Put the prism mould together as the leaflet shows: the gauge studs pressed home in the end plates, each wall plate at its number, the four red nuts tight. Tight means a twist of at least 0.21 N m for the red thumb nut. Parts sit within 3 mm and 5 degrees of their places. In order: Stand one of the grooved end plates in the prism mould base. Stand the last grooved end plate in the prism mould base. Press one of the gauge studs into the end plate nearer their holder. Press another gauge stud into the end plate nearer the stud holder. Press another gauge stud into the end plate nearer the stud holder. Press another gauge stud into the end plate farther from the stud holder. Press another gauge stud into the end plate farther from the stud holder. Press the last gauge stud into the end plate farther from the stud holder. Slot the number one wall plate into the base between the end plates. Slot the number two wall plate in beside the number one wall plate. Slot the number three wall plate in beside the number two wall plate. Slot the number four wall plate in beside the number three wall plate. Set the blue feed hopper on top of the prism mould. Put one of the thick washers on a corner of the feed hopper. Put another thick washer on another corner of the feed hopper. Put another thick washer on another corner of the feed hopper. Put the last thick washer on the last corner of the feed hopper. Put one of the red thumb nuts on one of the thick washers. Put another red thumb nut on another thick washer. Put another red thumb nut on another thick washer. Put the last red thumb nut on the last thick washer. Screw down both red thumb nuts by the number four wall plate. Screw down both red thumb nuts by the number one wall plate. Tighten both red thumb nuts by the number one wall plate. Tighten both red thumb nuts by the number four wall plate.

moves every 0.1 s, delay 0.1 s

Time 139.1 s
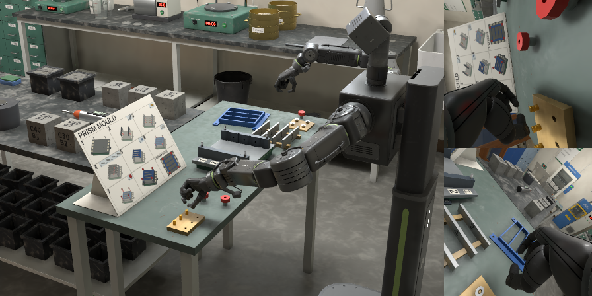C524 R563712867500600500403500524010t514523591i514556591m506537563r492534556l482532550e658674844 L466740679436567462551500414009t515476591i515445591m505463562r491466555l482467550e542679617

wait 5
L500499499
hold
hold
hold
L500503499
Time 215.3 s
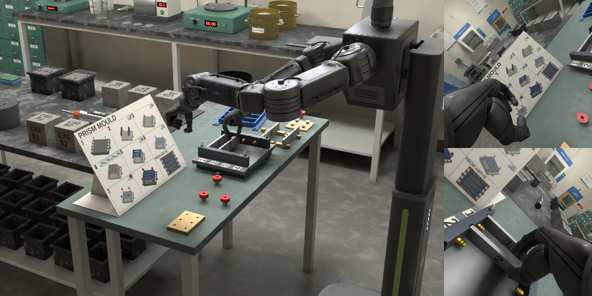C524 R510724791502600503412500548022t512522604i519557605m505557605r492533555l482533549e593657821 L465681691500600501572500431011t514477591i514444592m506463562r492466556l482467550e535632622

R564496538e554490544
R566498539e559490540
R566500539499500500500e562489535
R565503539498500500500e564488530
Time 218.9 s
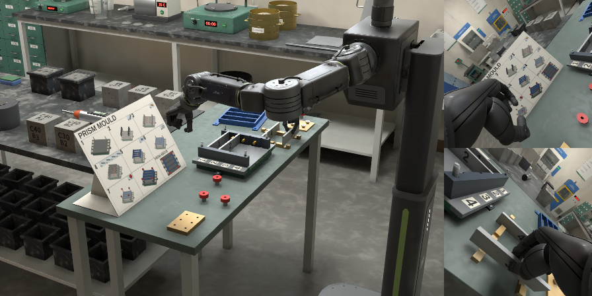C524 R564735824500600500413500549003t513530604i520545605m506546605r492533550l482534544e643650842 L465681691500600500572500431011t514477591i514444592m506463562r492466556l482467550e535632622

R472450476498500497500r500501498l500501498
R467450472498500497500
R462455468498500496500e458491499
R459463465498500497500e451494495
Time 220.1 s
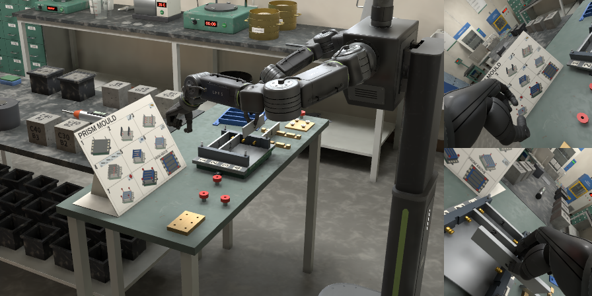C524 R521716788512599494413514548003t513530604i519545605m505545605r492536547l482535542e595651826 L465681691500600500572500431011t514477591i514444592m506463562r492466556l482467550e535632622

R470516474499500499500
R481513483
R491509492
R497504497
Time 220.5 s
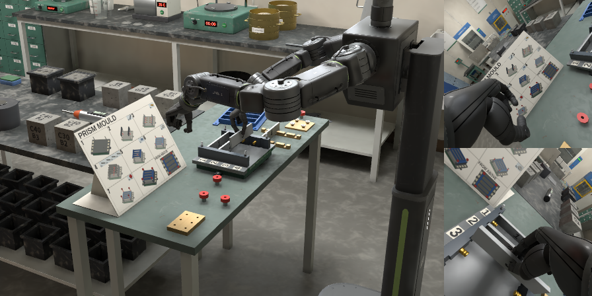C524 R513721781514599493414516548003t513530604i519545605m505545605r492536547l482535542e587654816 L465682691500600500572500431011t514477591i514444592m506463562r492466556l482467550e535631622

hold
hold
hold
R501500501501499501500
R501502502502498501500
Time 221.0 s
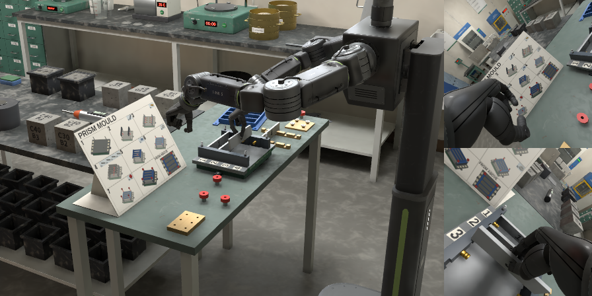C524 R512721780513599493413515548003t513530604i519545605m505545605r492536547l482535542e587655816 L465681691500600500572500431011t514477591i514444592m506463562r492466556l482467550e535631622

R501503502502498501500
R501503501
R501502500i498491496m500490494
R501501500
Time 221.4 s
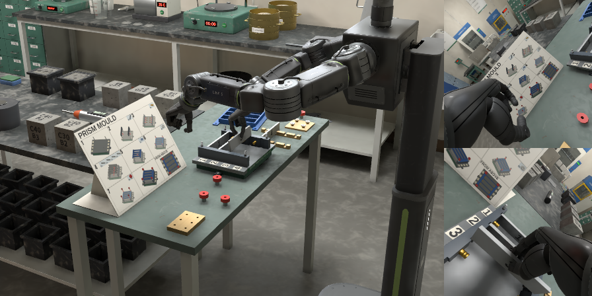C524 R512723781513599495412514546003t513530604i519545605m505545605r492536547l482535542e587655816 L465681691500600500572500431011t514477591i514444592m506463562r492466556l482467550e535631622

R500500501
hold
R499499501
R499499501
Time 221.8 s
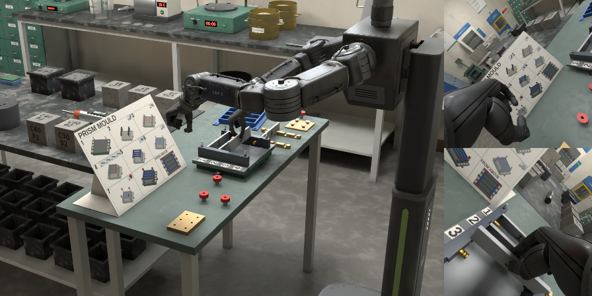C524 R512724781513599495412513546003t513530604i519545605m507545605r492536547l482535542e587656815 L465681691500600500572500431011t514477591i514444592m506463562r492466556l482467550e535631622

R501499501502500503500
R503499500503500506500
R505500498505500509500
R507501497506500510500
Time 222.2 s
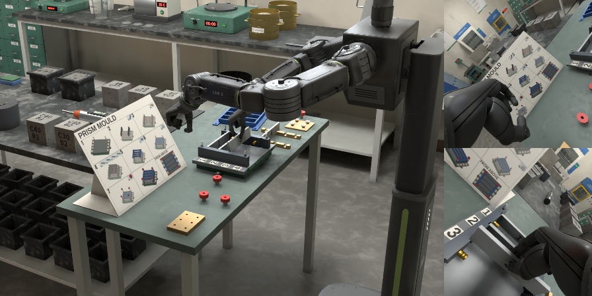C524 R511724781510599497412511547003t513530604i519545605m507545605r492536547l482535542e587656815 L465681691500600500572500431011t514477591i514444592m506463562r492466556l482467550e535631622

R506501498505500508500
hold
hold
R502498500500500501500
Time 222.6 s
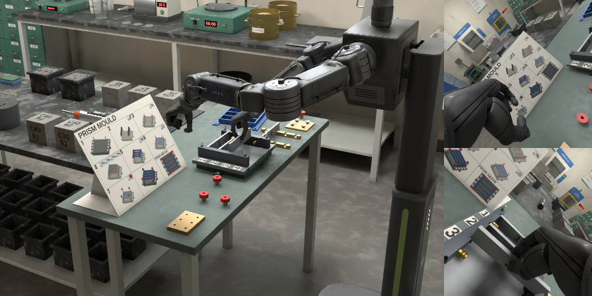C524 R513725781501600502412500547003t513530604i519545605m507545605r492536547l482535542e589658816 L465681691500600500572500431011t514477591i514444592m506463562r492466556l482467550e535631622

Rt501518493i499492497m497489494
hold
R502499500
R502501500500500501500
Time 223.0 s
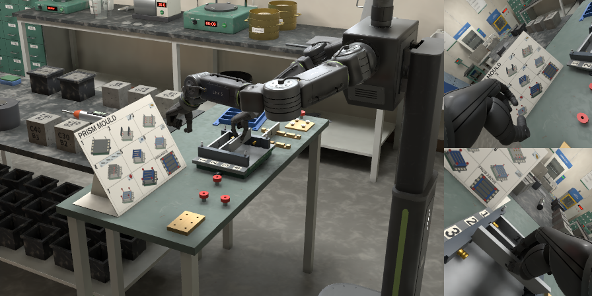C524 R513725781500600502412499547003t513530604i520546605m504545605r492536547l482535542e589658816 L465681691500600500572500431011t514477591i514444592m506463562r492466556l482467550e535631622

R502505500e498501497
R502510499e499504496
R502514499501500501500e498506494
R502517500e499508493
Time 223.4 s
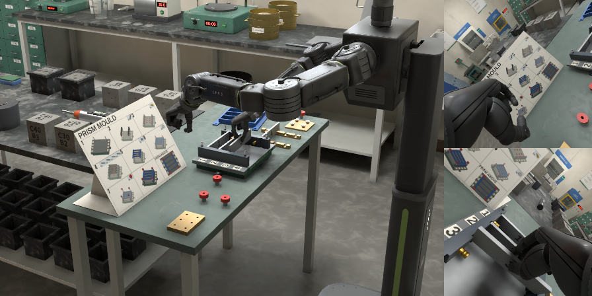C524 R513727780500600502412499547003t513530604i520545605m504545605r492536547l482535542e589659815 L465681691500600500572500431011t514477591i514444592m506463562r492466556l482467550e535631622

R502515500
R502510500
R502505500
R502502500
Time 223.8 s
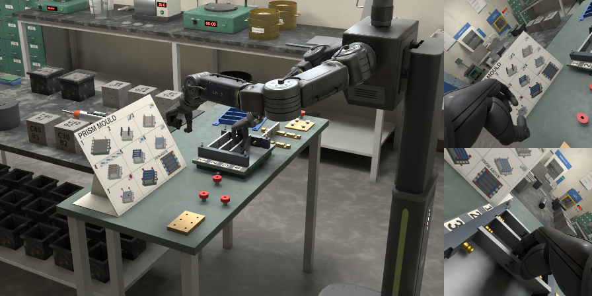C524 R513733780499600503412498547003t513530604i520545605m504545605r492536547l482535542e589662814 L465681691500600500572500431011t514477591i514444592m506463562r492466556l482467550e535631622

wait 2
Rt501514495i499494498m500492495
Rt500505498i500498499m500497498
R501498500t500499500i500501500m500501500
R501496500t500499500i500501500m500501500
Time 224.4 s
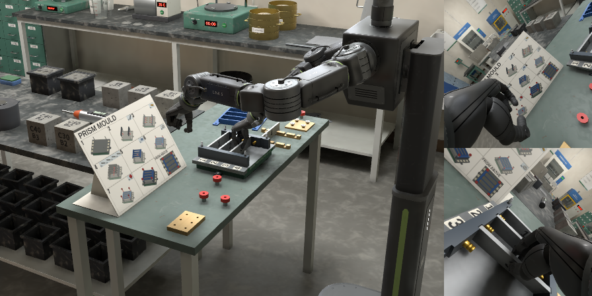C524 R513733780499600503412498547005t512529604i520546606m504546605r492536547l482535542e589662813 L465681691500600500572500431011t514477591i514444592m506463562r492466556l482467550e535631622

R502493500t500498500i500502500m500502500
R502489500t500498500i500502500m500502500
R502486501t500495500i499507500m500506500r500499501l500500501
R501486501t500494500i500509500m501508500r500498503l501498502
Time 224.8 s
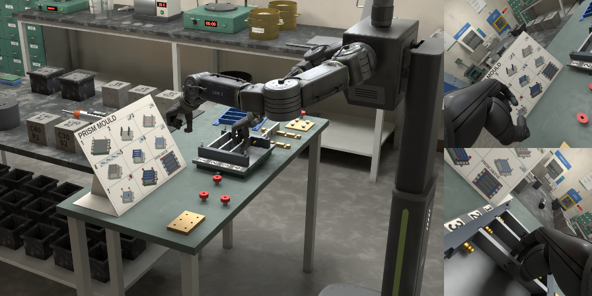C524 R513730780499600503412498547011t512526604i520550606m504549605r492535547l482535543e589661814 L465681691500600500572500431011t514477591i514444592m506463562r492466556l482467550e535631622

R501489501t500496500i500507500m501507500r500499505l500499503
Rl500499505
Rm501502500r500500502l500499504
Rr500500502l500500503
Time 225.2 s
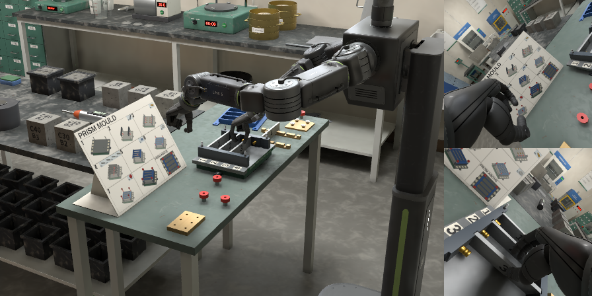C524 R513728780499600503412498547022t512522604i520557606m505556605r492534552l482534547e589660815 L465681691500600500572500431011t514477591i514444592m506463562r492466556l482467550e535631622

hold
Rr500500502l500500501
R502498502
R504495504r500500502l501499501
R508492511
R515490522499500500500e513490520
